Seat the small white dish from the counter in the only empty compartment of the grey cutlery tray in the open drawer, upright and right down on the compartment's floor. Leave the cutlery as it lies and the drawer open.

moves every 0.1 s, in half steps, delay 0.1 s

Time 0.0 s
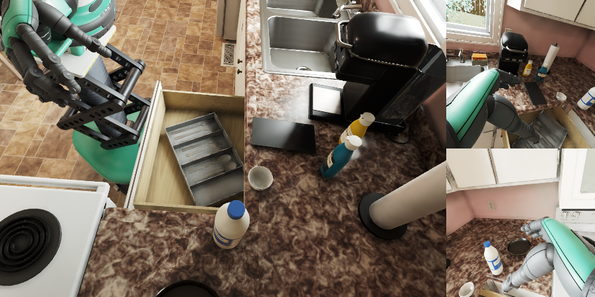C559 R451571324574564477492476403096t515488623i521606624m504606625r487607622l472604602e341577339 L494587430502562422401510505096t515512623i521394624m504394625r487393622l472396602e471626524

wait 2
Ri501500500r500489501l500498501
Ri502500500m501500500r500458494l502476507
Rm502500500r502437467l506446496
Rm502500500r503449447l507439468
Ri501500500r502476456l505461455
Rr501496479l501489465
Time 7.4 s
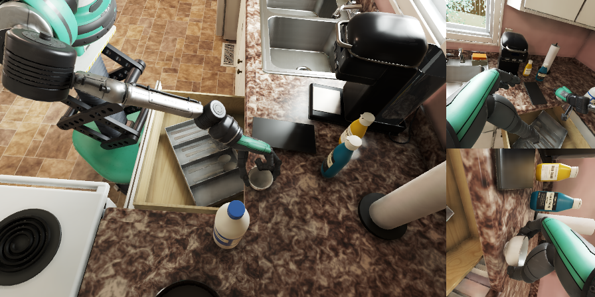C559 R533656320523568430595500532054t516513624i524581626m506583625r490540564l479539557e426580333 L494587430502562422401510505096t515512623i521394624m504394625r487393622l472396602e472626524

R500494500m500490498l501500498
R498484501r500500497l500500498
R495470503r500500497l500500498
R484454505 L498498501
R469448510r500501497l500501498
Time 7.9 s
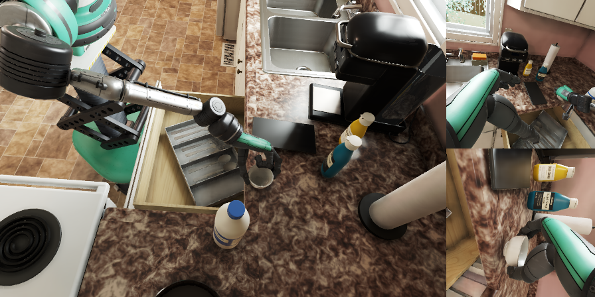C559 R532653320523568430595500532054t516513624i524581625m506582625r490540559l479540554e425578333 L494587430502562422401510505096t515512623i521394624m504394625r487393622l472396602e472626524

R442460520
R420478526500498500500
R406498530r500501499l500501499
R404514531
R415542529
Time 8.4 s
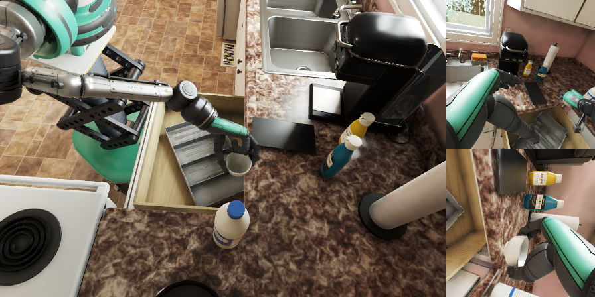C559 R514646326524568431594500533054t516513624i524581625m506582625r490541557l478541552e410575326 L494587430502562422401510505096t515512623i521394624m504394625r487393622l472396602e472626524

R433566525r499501499
R460588515
R484594508
R499588503
R503576501
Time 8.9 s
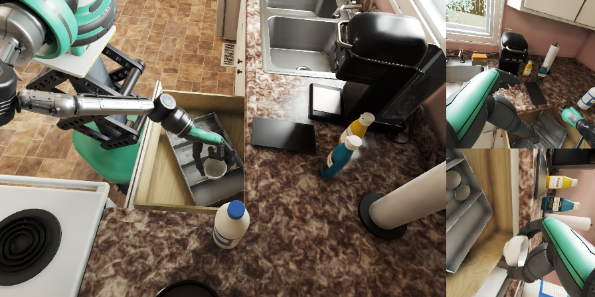C559 R503666330524568430595500532054t516513624i524581625m506582625r490542556l478542551e404584322 L494587430502562422401510505096t515512623i521394624m504394625r487393622l472396602e472626524

R503560501502500499500
R503544501
R503522501
hold
hold
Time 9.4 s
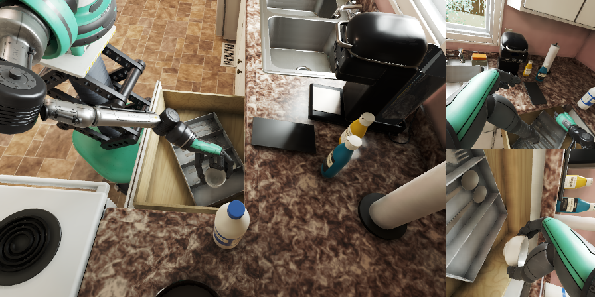C559 R503678330524568431595500532054t516513624i524581625m506582625r490542556l478542551e412589323 L494587430502562422401510505096t515512623i521394624m504394625r487393622l472396602e472626524

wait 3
R498496501
hold
hold
R500498500
hold
R500502500
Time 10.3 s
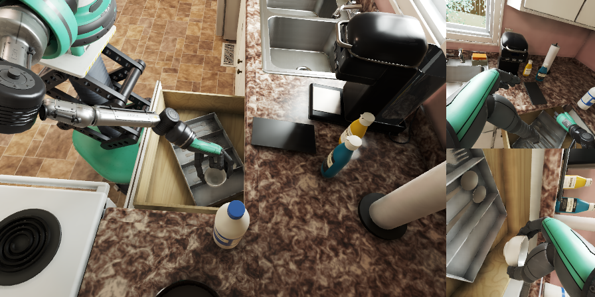C559 R503677330524568431595500532054t516513624i524581625m506582625r490542556l478542551e411589323 L494587430502562422401510505096t515512623i521394624m504394625r487393622l472396602e472626524

R500520500
R500540500e527508509
R500558500e550508521
R500564500e559506527
R498564501498502501500e549522522
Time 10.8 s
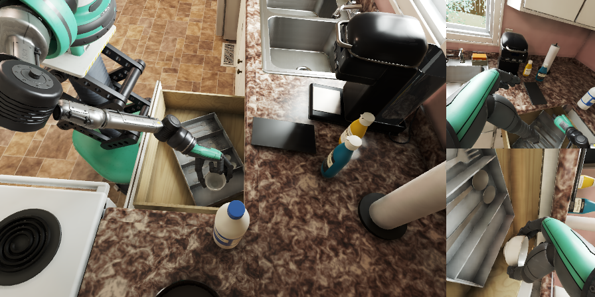C559 R504686330524568431595500532054t516513624i524581625m506582625r490542556l478542551e417590325 L494587430502562422401510505096t515512623i521394624m504394625r487393622l472396602e471626524

R500552500e533528515
R498540501500500500500e523522511
R498526501e518512510
hold
R500502500
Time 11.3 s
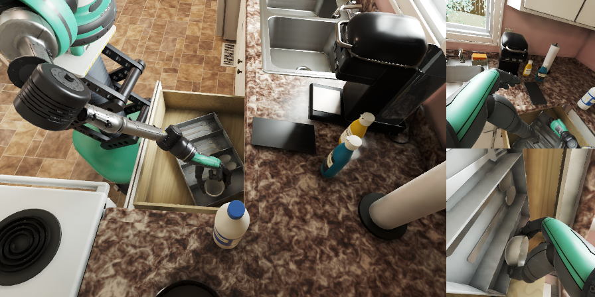C559 R504698330523568431595500532054t516513624i524581625m506582625r490542556l478542551e426595330 L494587430502562422401510505096t515512623i521394624m504394625r487393622l472396602e471626524

hold
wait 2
R498502501
R498506501
R498508501
R500508500
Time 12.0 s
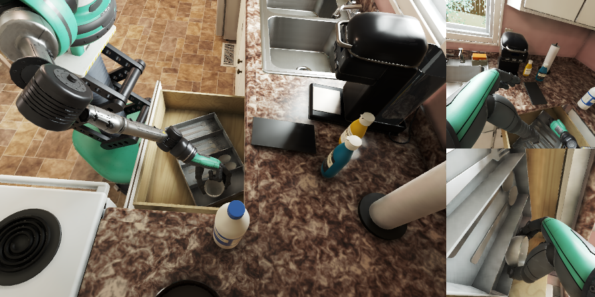C559 R504699330523568431595500532054t516513624i524581625m506582625r490542556l478542551e426596330 L494587430502562422401510505096t515512623i521394624m504394625r487393622l472396602e471626524

R501508502
R499506503
R498506501
R500506500e508502505
R500508500e512500509
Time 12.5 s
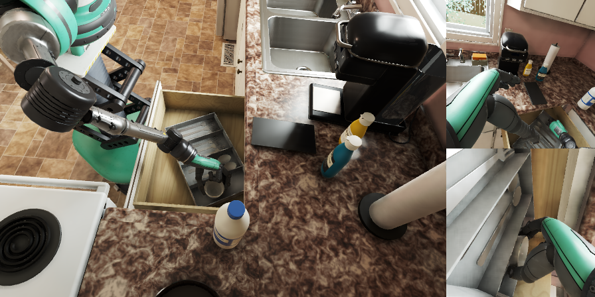C559 R504701330523568430595500532054t515513624i524581625m506582625r490542556l478542551e427597330 L494587430502562422401510505096t515512623i521394624m504394625r487393622l472396602e471626524

R498498501t502518497r500501499e500500500
hold
hold
hold
hold
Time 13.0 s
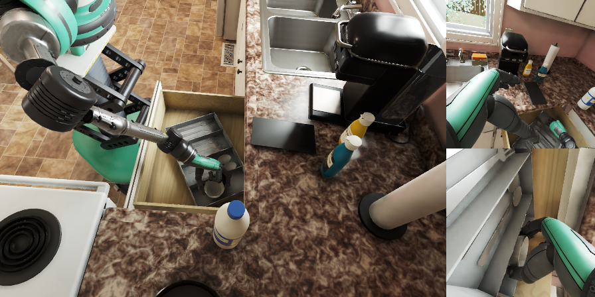C559 R504701330523568431595500532054t516513624i524581625m506582625r490543556l478542551e427597331 L494587430502562422401510505096t515512623i521394624m504394625r487393622l472396602e471626524

hold
R500500500t500514498i499493499m500493499
Rt500505500i500497500m500497500
Rt500499500i500501500m500501500
Rt500499500i500501500m500501500
Rt500499500i500502500m500502500
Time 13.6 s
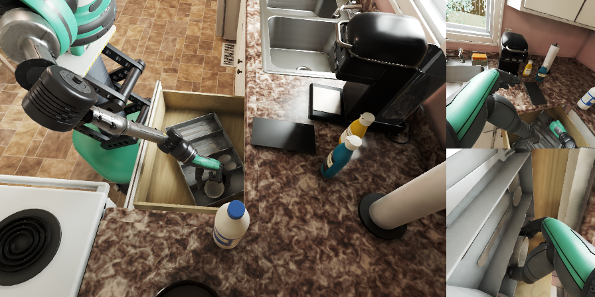C559 R504701330523568431595500532057t516511624i524582625m506583625r490543556l478542551e427597331 L494587430502562422401510505096t515512623i521394624m504394625r487393622l472396602e471626524

Rt500498500i500502500m500502500
Rt500495500i500505500m500505500r500500501l500500501
Rt500490500i500510500m500510500r500500503
Rt500489500i500511500m500510500r500497505l501498505
Rm500506500r500498506l500499503
Rr500499503l501498505
Rr500500502l500499504
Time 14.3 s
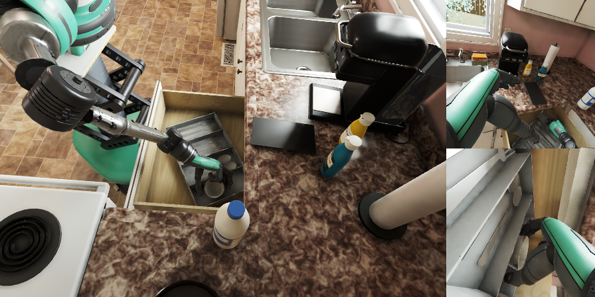C559 R504701330523568431595500532079t516500624i524594626m506595626r490541560l478540554e428597331 L494587430502562422401510505096t515512623i521394624m504394625r487393622l472396602e471626524

R500498500t499500500r500499503l501499504
R500488500
R500474500r500500502
R500456500r500501502
R498442501
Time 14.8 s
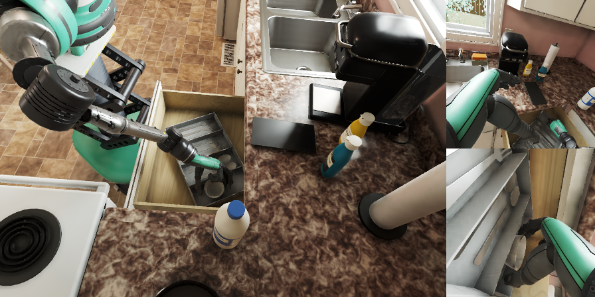C559 R504699330523568431595500532082t515498624i524595625m506595626r490540565l479539559e427596330 L494587430502562422401510505096t515512623i521394624m504394625r487393622l472396602e471626524

R496428500
R490416499
R481408500e447442486 Le500502500
R473406502
R472412503
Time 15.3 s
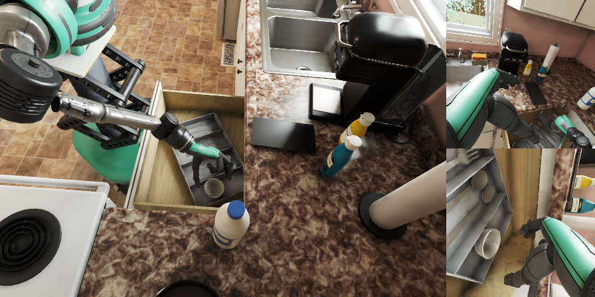C559 R502680330524568431595500532082t515498624i524595625m506595626r490540566l479539560e416584326 L494587430502562422401510505096t515512623i521394624m504394625r487393622l472396602e471626524

R473420502
R477434500
R481448500
R490470499
R497488499
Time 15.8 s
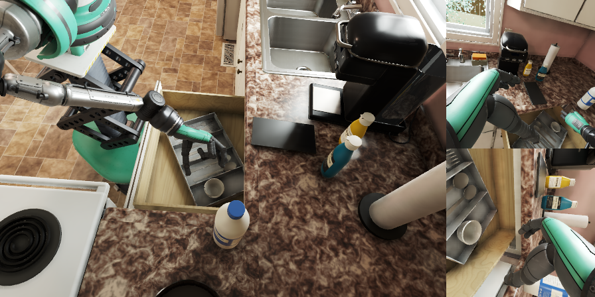C559 R496662331524568431595500532082t515498624i524595625m506595626r490540566l479539560e402575324 L494587430502562422401510505096t515512623i521394624m504394625r487393622l472396602e471626524

hold
hold
hold
hold
hold
